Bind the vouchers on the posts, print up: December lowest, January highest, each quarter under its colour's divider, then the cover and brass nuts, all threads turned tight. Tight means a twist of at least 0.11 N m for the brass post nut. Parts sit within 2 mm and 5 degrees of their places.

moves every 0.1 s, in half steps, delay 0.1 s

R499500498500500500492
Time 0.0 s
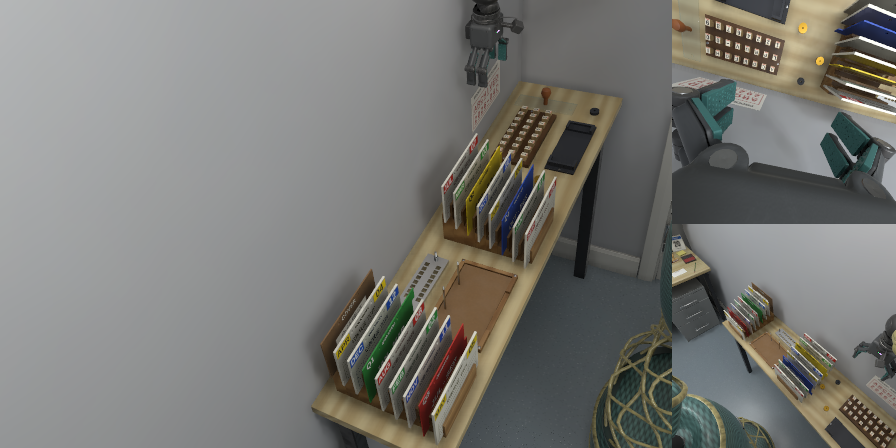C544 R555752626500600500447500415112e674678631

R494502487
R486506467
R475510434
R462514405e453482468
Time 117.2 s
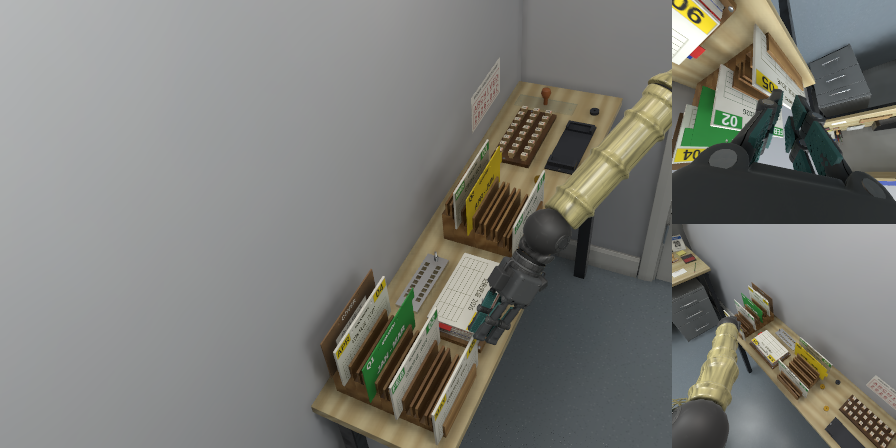C544 R525786455447576463529475408015e653693527

R461480465544444473500
R460484464544446473500
R458492464542446473500
R460510468541448476500e392498408
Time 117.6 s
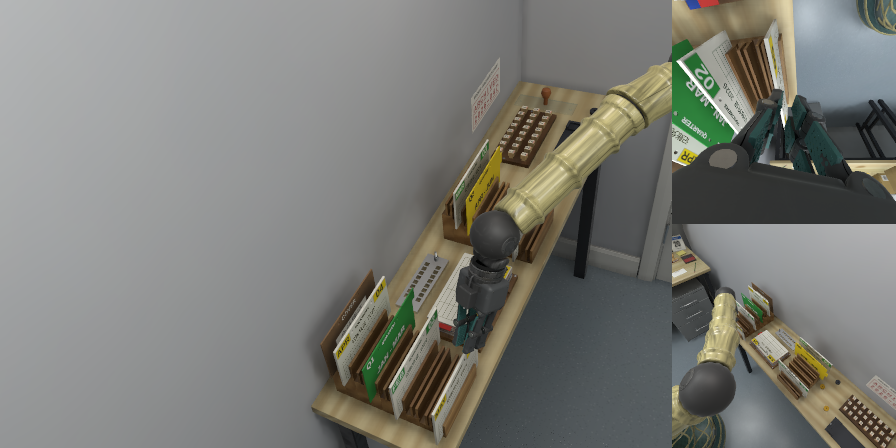C544 R517782448478594475563494422015e631695517

R464524471539454476500e402504412
R475532480527470484500
R487532491515486494500
R498522501506494498500
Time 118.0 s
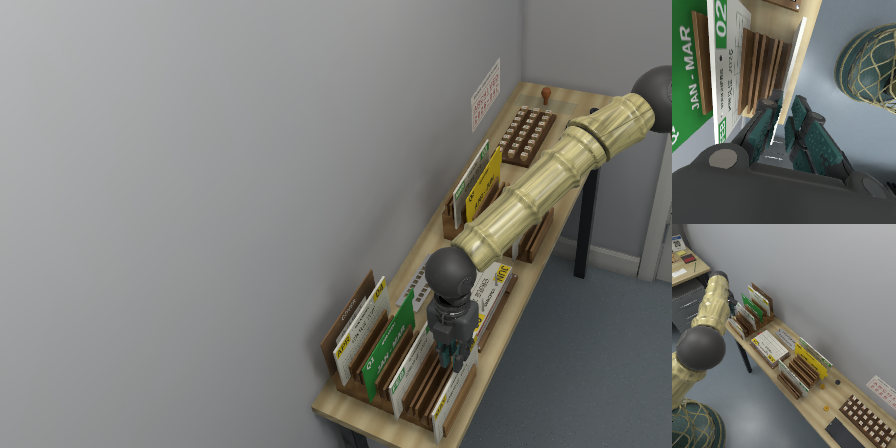C544 R509785441499600497584499446015e611695500

hold
hold
hold
hold
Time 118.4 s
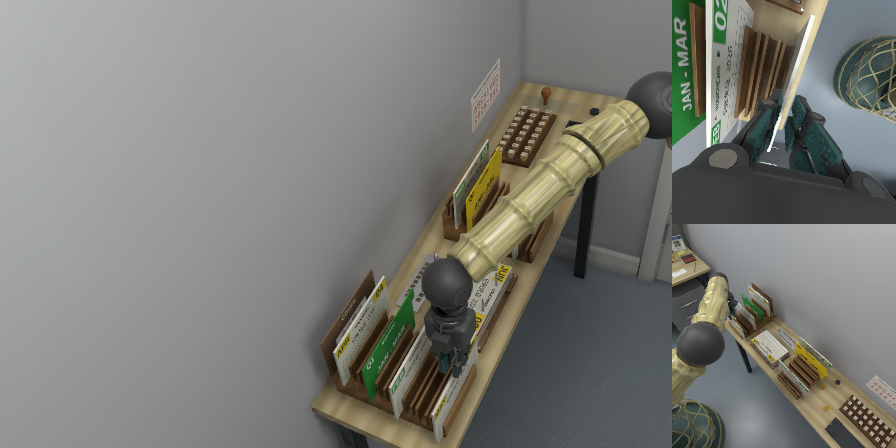C544 R509788441500600499586500449015e609696498

R501500502
R501500502
R502500501
R502500501
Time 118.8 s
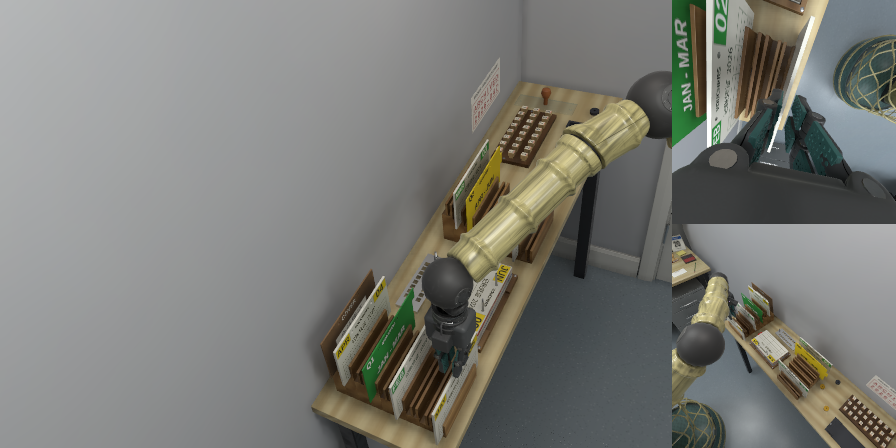C544 R509788442500600499586500449015e610696498

hold
hold
hold
R499512498
R499524498
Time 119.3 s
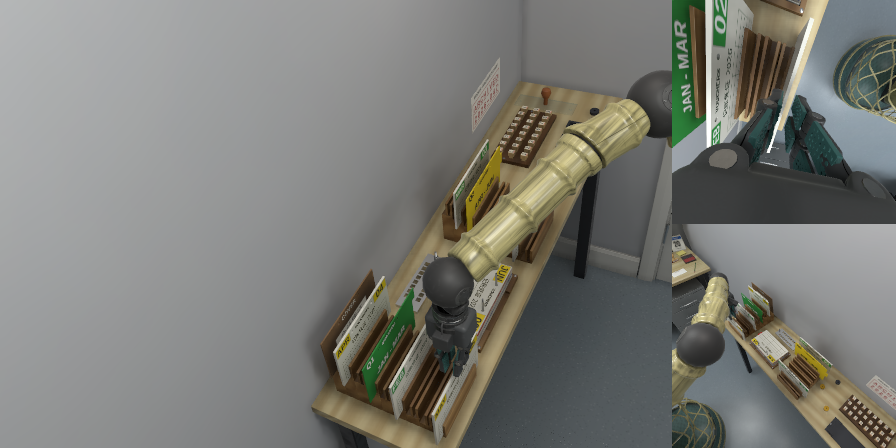C544 R509788442500600499586500449015e610696498

R500536500502500499500
R500538500
R500530500e491516505
R500520500
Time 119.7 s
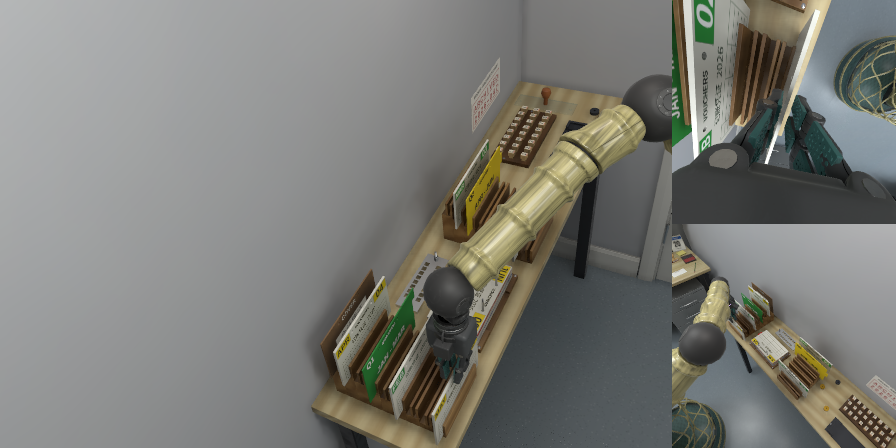C544 R509795442500600500586500449015e608698498

hold
R500500500500500500485
hold
R500500500
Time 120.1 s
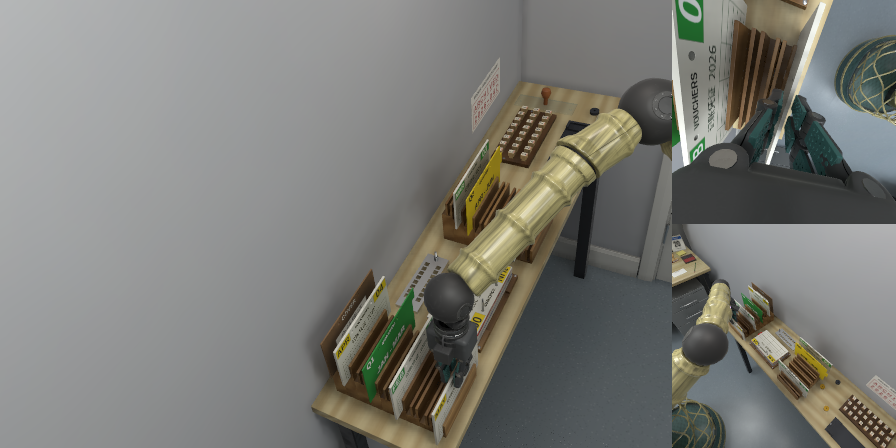C544 R509798442500600500586500449010e607699499

hold
R500496500
R500478500
R500452500498502501500
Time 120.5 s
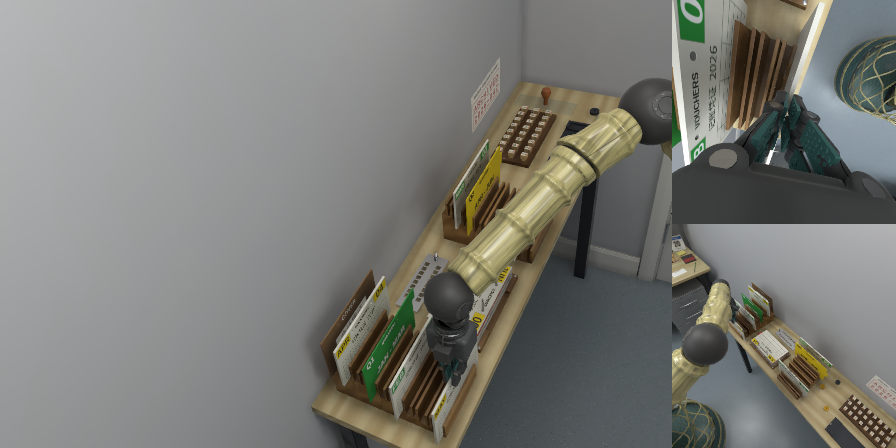C544 R509797442500600500586500449004e607699498

R503418503495506504500
R507398510490512507500e548470522
R516402527477530515500e575480557
R524426541462544521500
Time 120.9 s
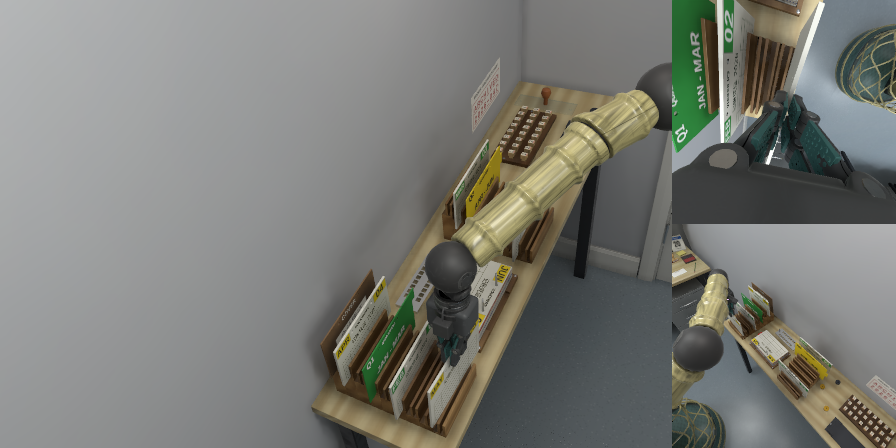C544 R510779443495600494582500442005e614694500

R527452549455550525500
R527470550454552528500
R527480549454552528500
R529486550454552528500
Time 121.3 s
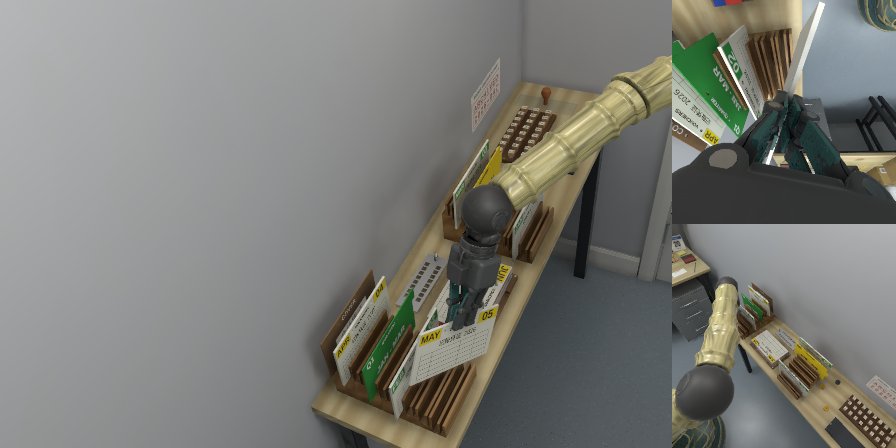C544 R515769454469590469555490417005e637694520

R528492552456552527500e612522563
R527496550456552527500
R527498549456552527500
R528498548456552527500
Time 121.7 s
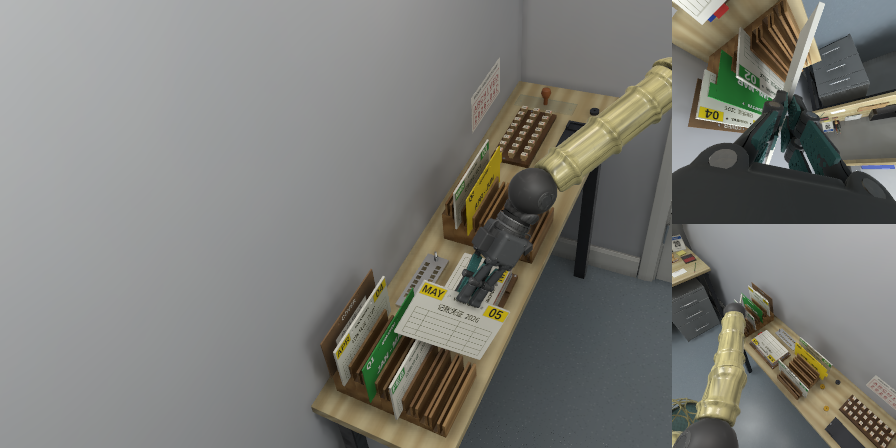C544 R521768465438568460524468408004e661697533

R527500544457550525500
R527500542459548524500e534408424
R523502545459550524500
R525504549458552527500
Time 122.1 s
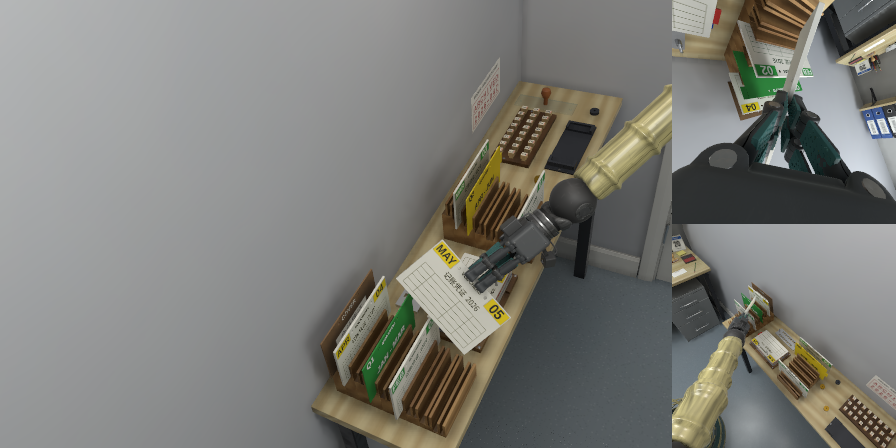C544 R527767475414541470500441419004e675684526

R527506549458554527500
R527510549458554527500
R526516547458554527500
R526524547456552527500
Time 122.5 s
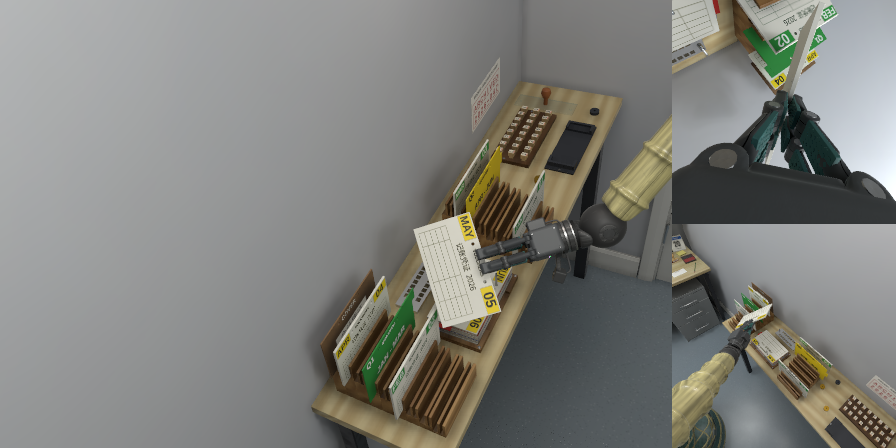C544 R533769486401517498487417446004e673676516

R525534543456552529500
R524546539456552527500
R518574532459548524500e384550509
R513600530465544523500e342532464
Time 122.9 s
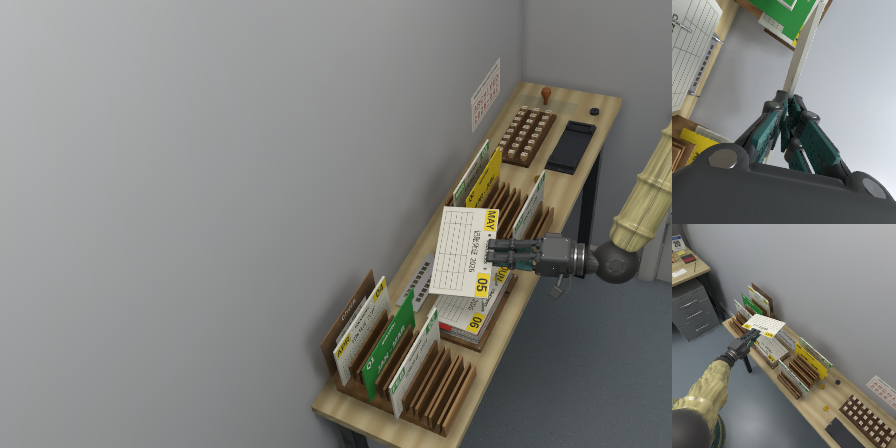C544 R539777496406503533491402482004e662685524

R501612512476532517500e342548466
R493612498486518510500e372578495
R494590495493508504500e413574510
R494560495
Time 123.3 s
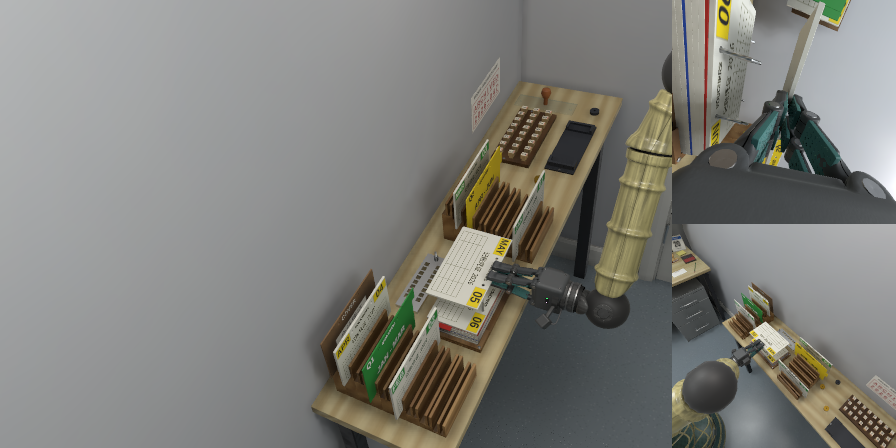C544 R540800499414500551500400499004e633697519

R495528491
R498510492500500500500
hold
R500500500
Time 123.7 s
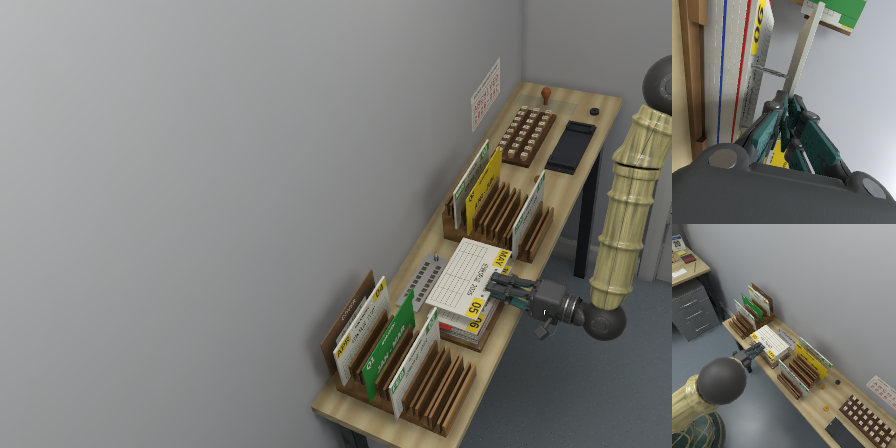C544 R539806498415500552500400500004e625704520

hold
R502500499499500496500
R502502499496500495500
R501508498496500495500
R499514498
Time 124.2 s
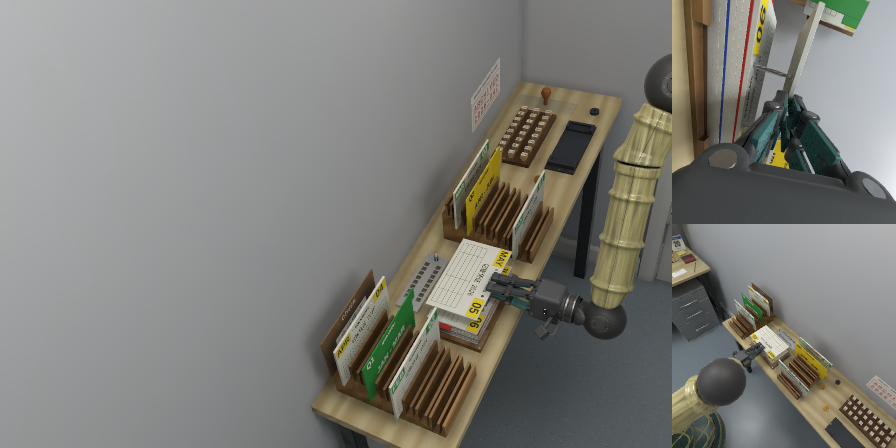C544 R539806498415502552498400501004e626703521

R498518499499500498500
R500522500497500497500
R500520500497500497500
R500516500499500496500
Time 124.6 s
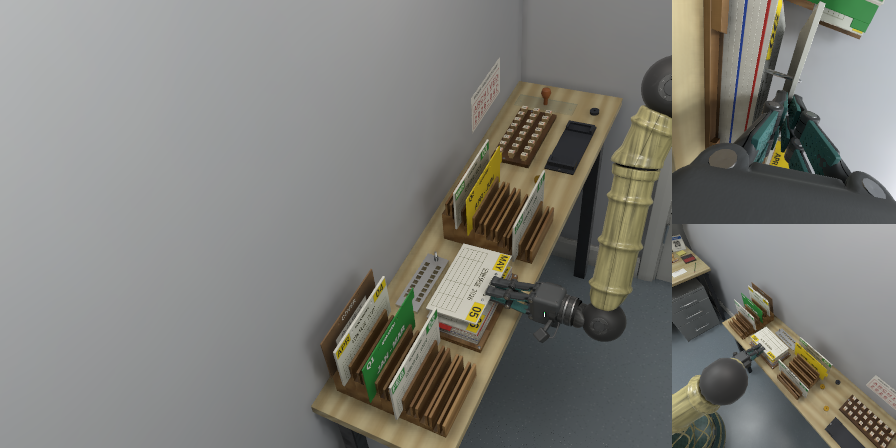C544 R539810498415505552495400503005e625705521

hold
hold
R500498500
hold
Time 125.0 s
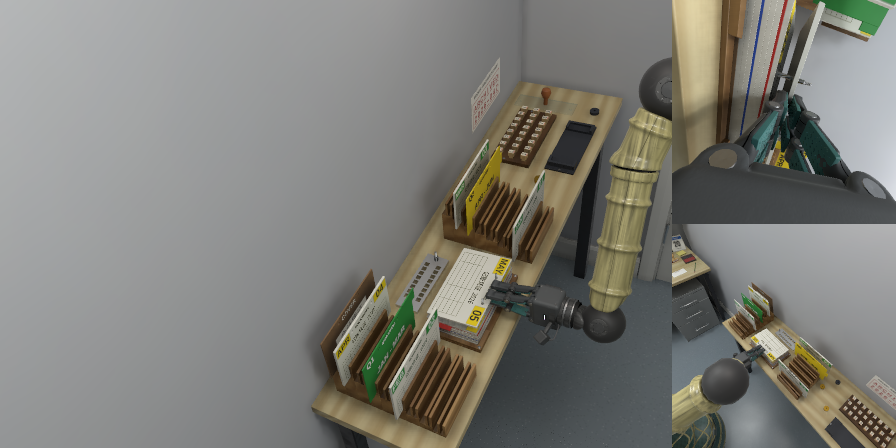C544 R539812498415507552493400503004e624706521

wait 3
R499498498
hold
hold
R500500500500500500510
R500500500500500500509
hold
hold
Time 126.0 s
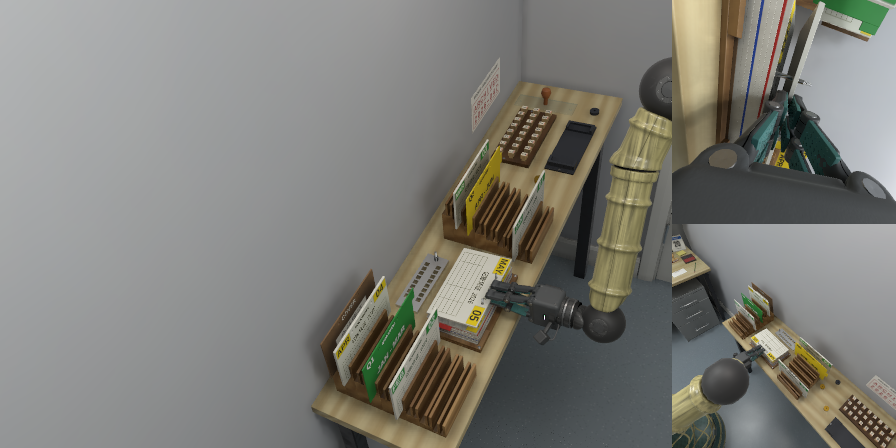C544 R539812498415507552493400503004e624706521

hold
hold
R501498498
R522496483502498499500
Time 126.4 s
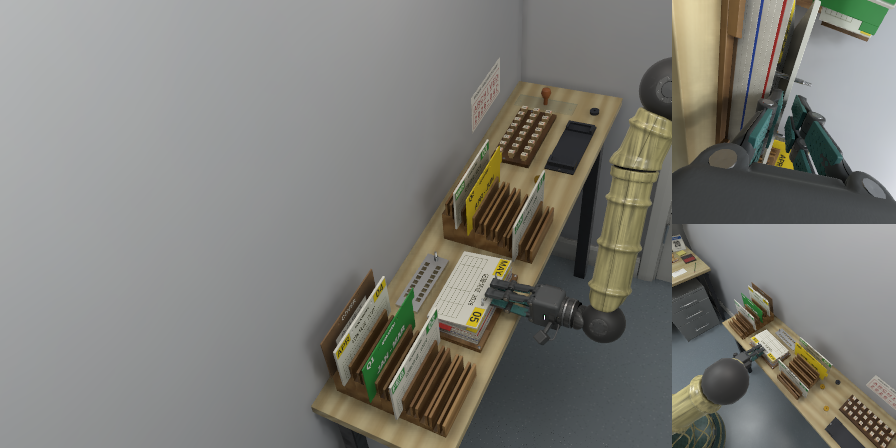C544 R539812498415507552493400503015e624706521

R546494464503494497500
R537478450516478489500
R507460446532460480500e522410438
R476448453541450476500
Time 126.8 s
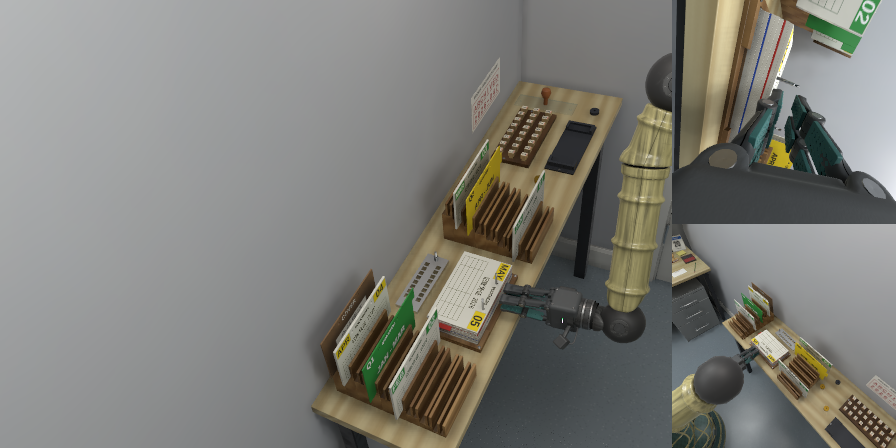C544 R545809490410508542488401494015e626701519

R453444461542446473500
R440446472544444471500
R435446475544444471500e556414426
R433444476544444473500e554432441
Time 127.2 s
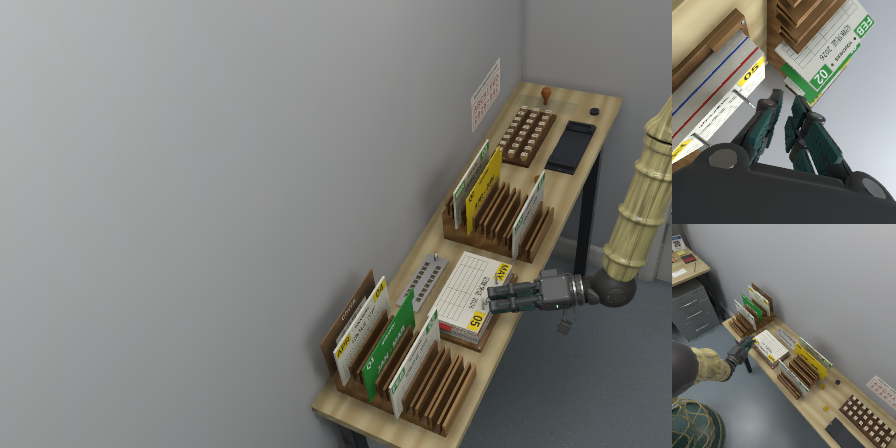C544 R535797482402518507480412456015e635679502

R431446478542444473500e553454466
R437452483538450474500e548478499
R444458487533458478500
R451464487530462481500
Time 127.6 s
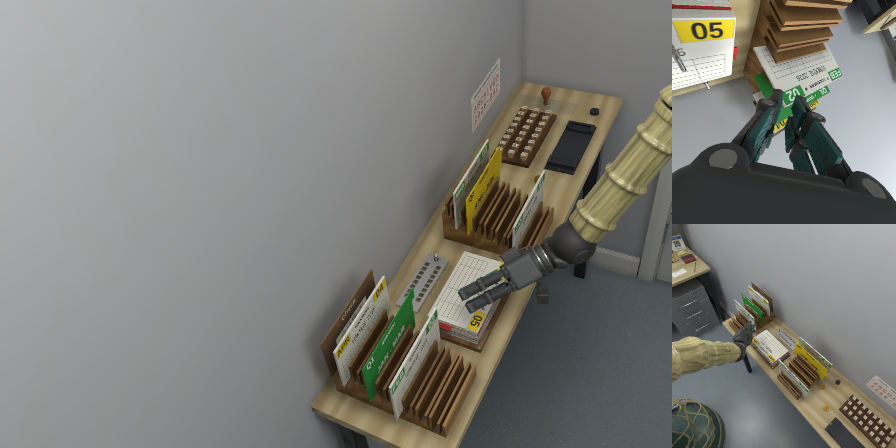C544 R521786477410538478489434426015e645669494

R464474492523472485500
R477484498514484492500
R483490492508486493500
R483490492507488494500
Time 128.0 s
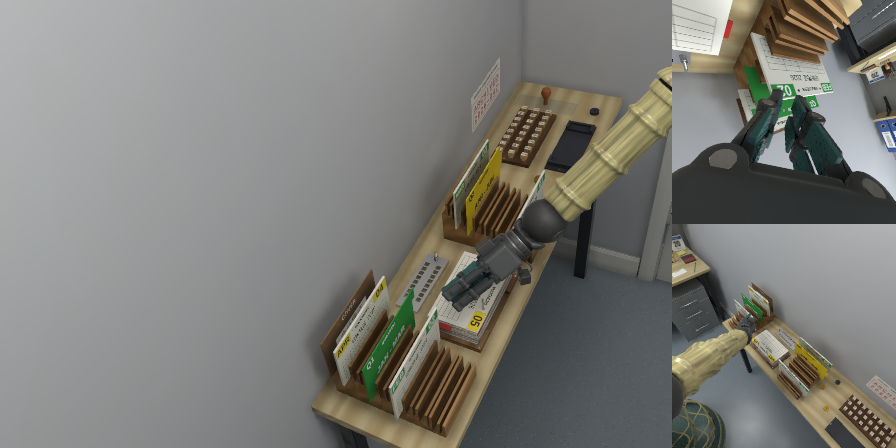C544 R514782475419551470498447415015e652674507

R481490499508490498500e527614623
R484488501508490498500
R487488498509488495500
R488488501509488495500
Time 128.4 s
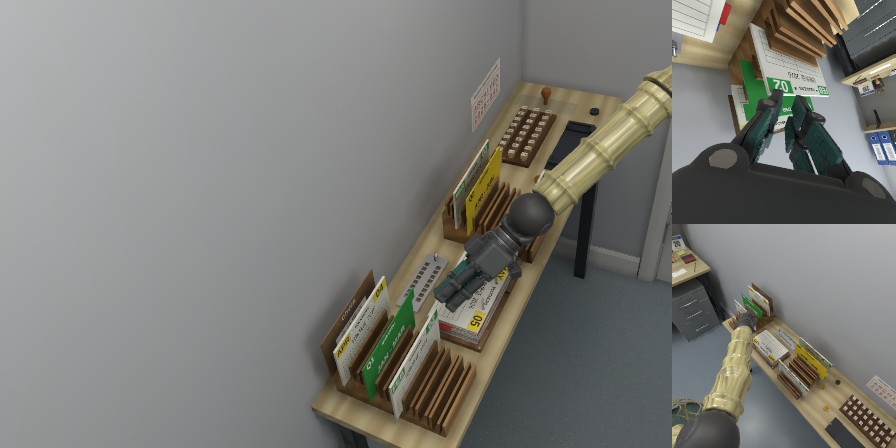C544 R510779474424556467503452412015e657698533

R488490495507488496500
R483488490508488493500
R466480491518476489500
R445468489529462483500
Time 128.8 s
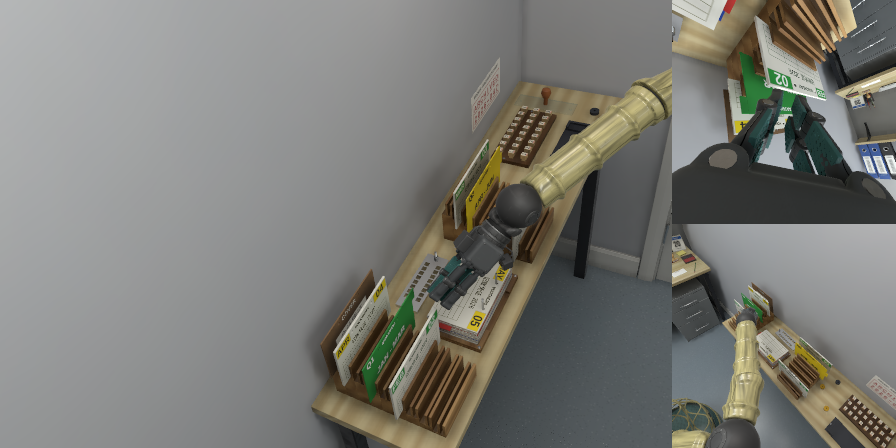C544 R507777474430562464510459409015e655712541

R432464488537454477500
R427460484541448476500
R426460482543446475500
R425464486541448476500e366486405
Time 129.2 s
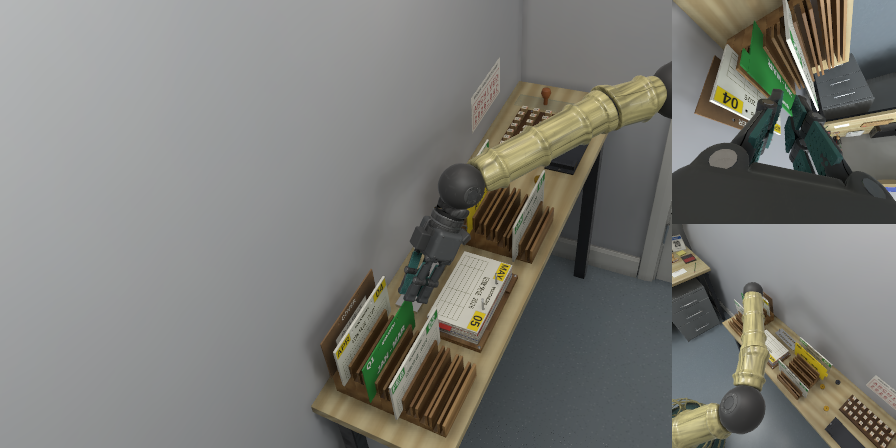C544 R493768471456582463539480410015e634718535

R428470488541452476500e371488394
R431476491541454478500
R430482489540456480500
R431496491538456481500
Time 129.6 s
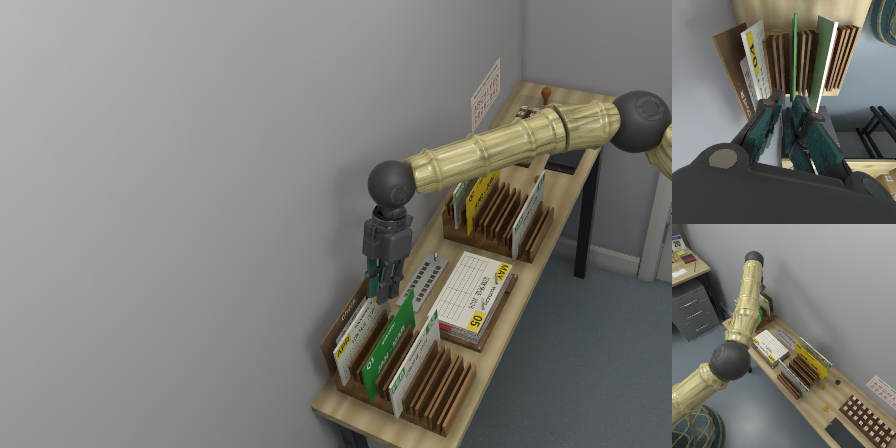C544 R477762469483596478568495427015e607716513

R435512492538458481500
R452522493529470485500
R474528497519484493500
R491520505510494499500
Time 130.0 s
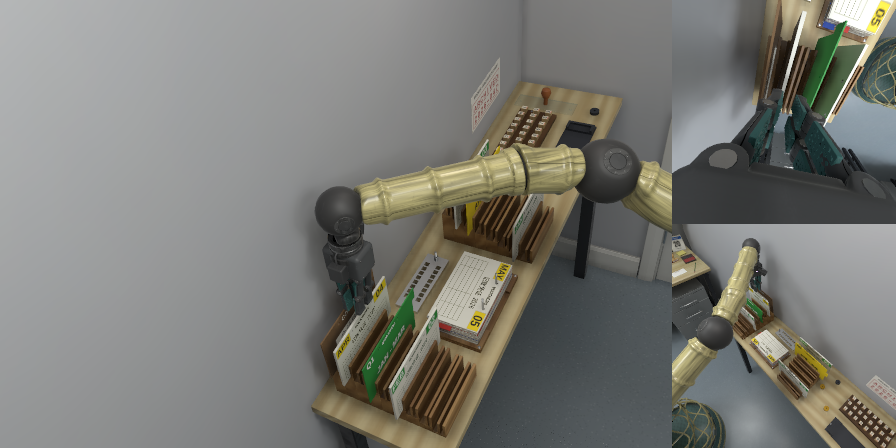C544 R466765467500600496585498447015e586719486

R497506505504498501500
R499500498
hold
hold
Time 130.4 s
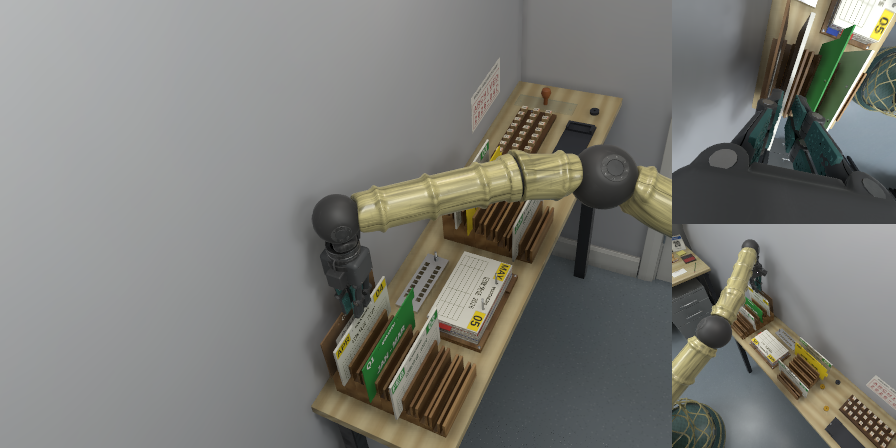C544 R465767467500600499586500449015e584720484

R502508506
R503520503502500499500
R502534501e501514516
R500542500
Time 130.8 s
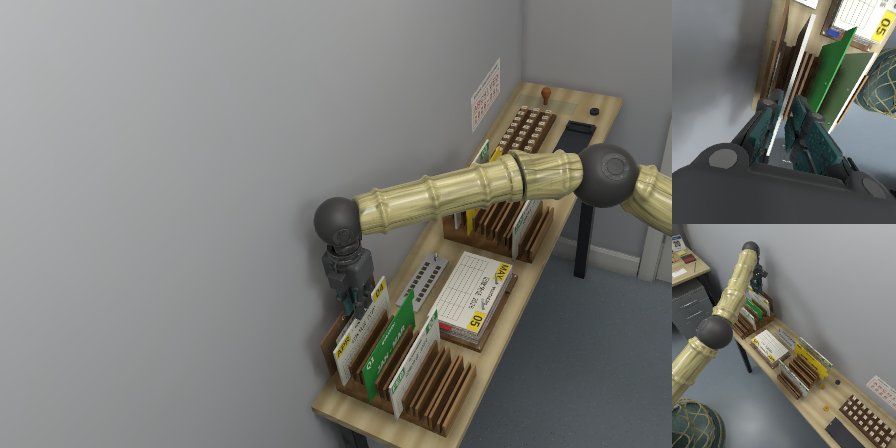C544 R466770468500600500586500449015e584720485

R501536502
R502522499
R499508498
R500502500500500500485
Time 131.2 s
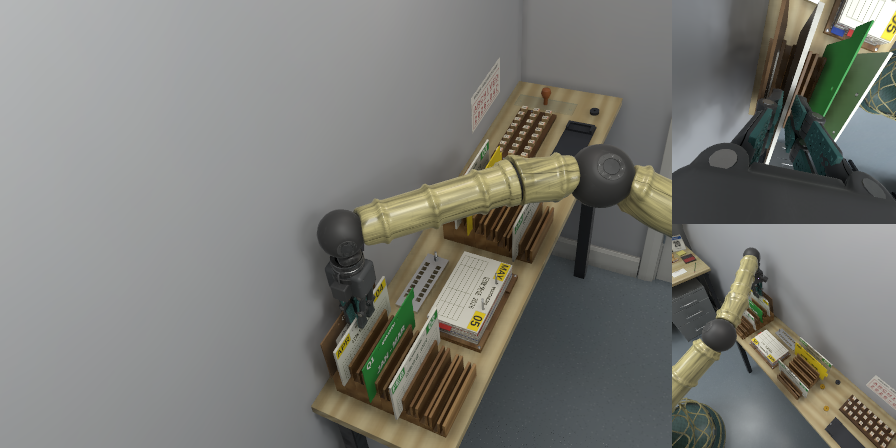C544 R466777468500600500586500449015e584723488

hold
hold
hold
hold
R500482500
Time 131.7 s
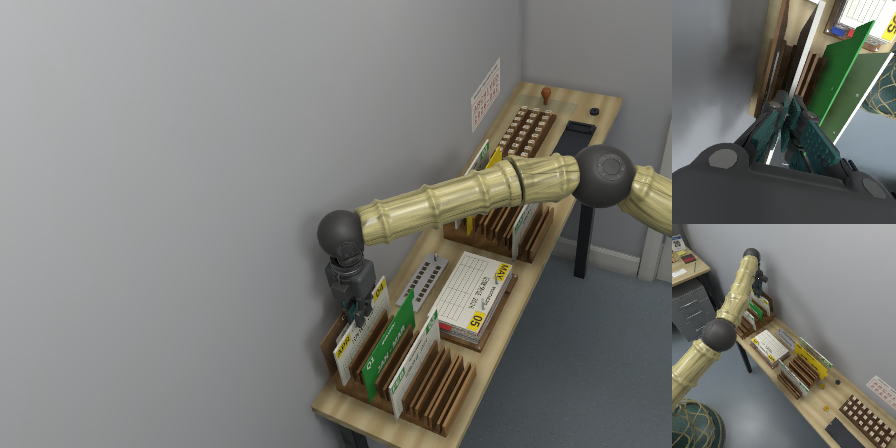C544 R466777468500600500586500449004e584723488

R500456500
R506422500499504502500
R514394504495506504500e517462493
R536384517486516508500e545456535
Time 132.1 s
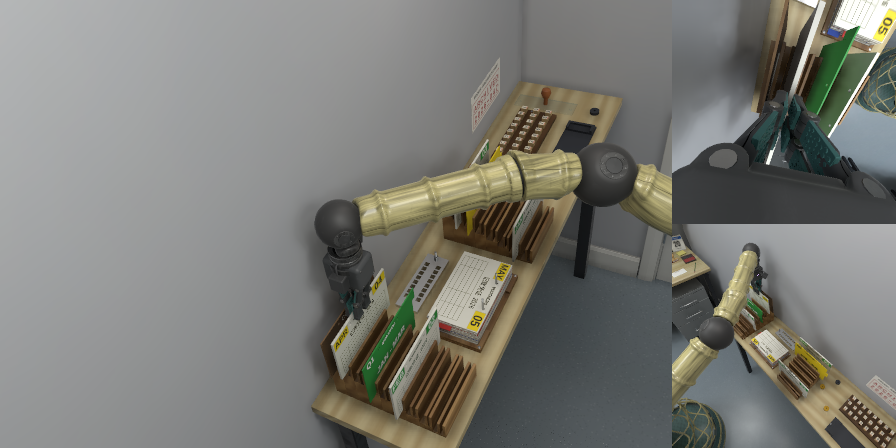C544 R466768468500600500585500448005e585720486

R558392527477528515500
R572416533468536520500e611438603
R575444530462540521500e632436603
R577470528459544522500e646434595
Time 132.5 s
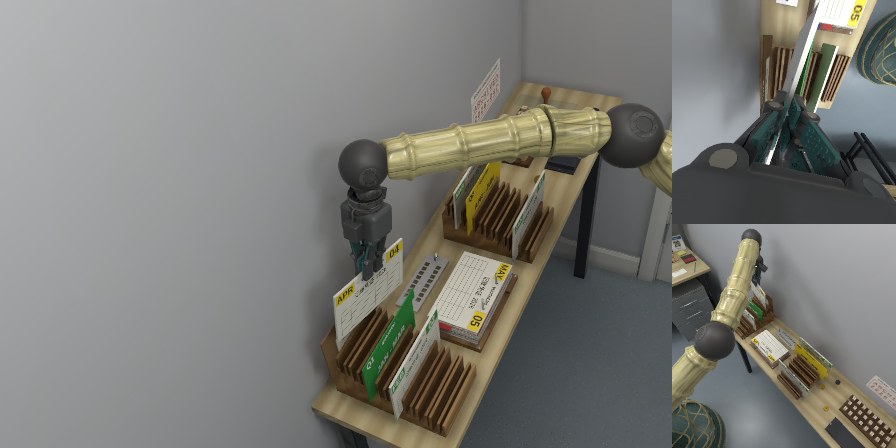C544 R477746473488598486574499433005e601708499

R576490526457548525500e657434582
R577504530455552525500e659458581
R575514528453552526500e654490587
R570524528452552528500
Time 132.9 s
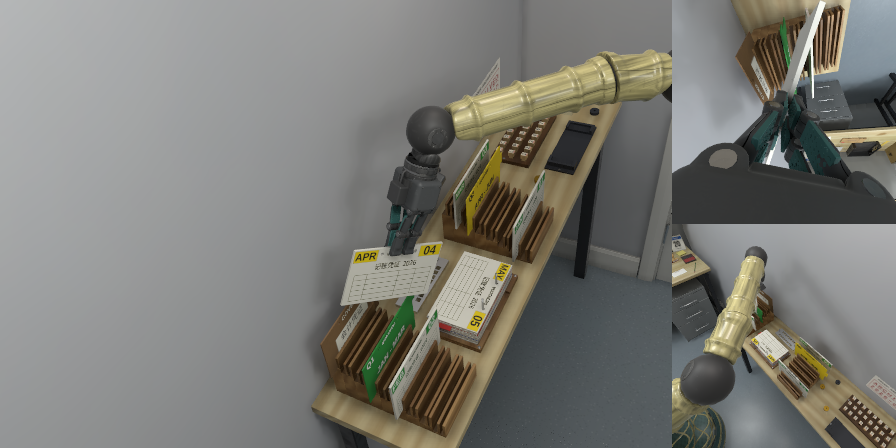C544 R492742479461586466547487413004e633695519

R568530526452552528500
R565532525454552528500
R563536523453552526500
R561538524455552525500
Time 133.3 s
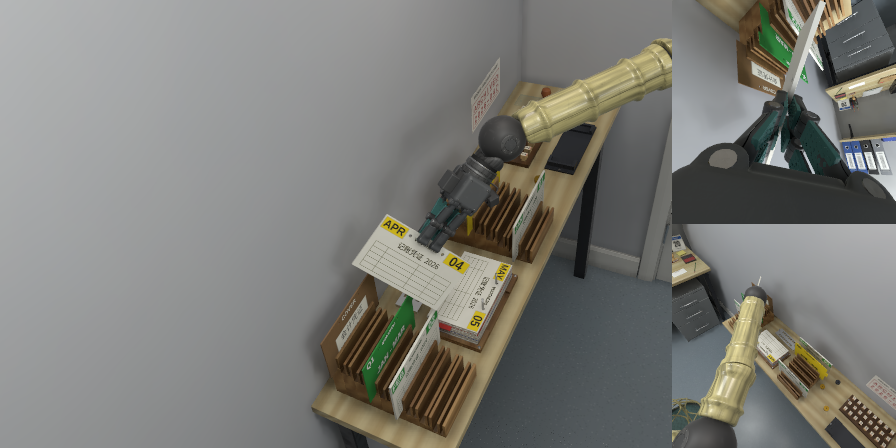C544 R507748485430560462516461409005e663696533

R559540525455552525500
R555540524457550525500
R553544526458552527500
R552548529456552527500
